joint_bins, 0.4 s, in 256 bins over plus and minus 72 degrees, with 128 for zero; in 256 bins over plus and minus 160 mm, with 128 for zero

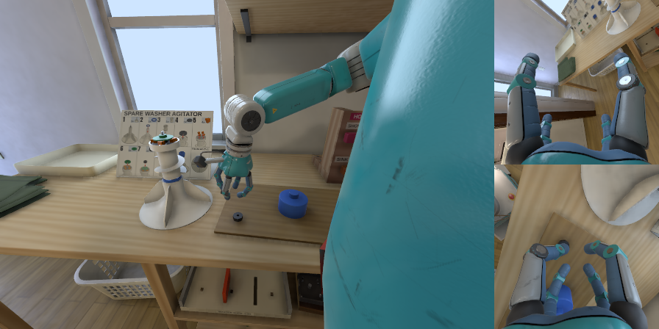R joints 34 78 -58 123 -124 67 -45, 372 -371 106, 22 -3 -97, 22 -97 8, 35, tips 0 -24 123, 24 0 123, 0 24 123, -24 0 123. L joints -1 100 22 143 -94 37 -69, 382 254 458, 70 -53 -48, -66 -73 -15, 126, tips 0 73 123, 73 0 123, 0 -73 123, -73 0 123. Torso joints 544. Base. Head -57 26. Camera 126 -77 369, 50 -75 -43, -83 -55 0

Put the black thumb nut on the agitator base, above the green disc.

129 116 121 108 142 131 110 70 128 128 128 128 128 128 128 128 128 128 128 128 128 128 128 128 128 128 128 255 128 128 128 128 128 128 128 128 128 128 128 128 128 128 128 128 128 128
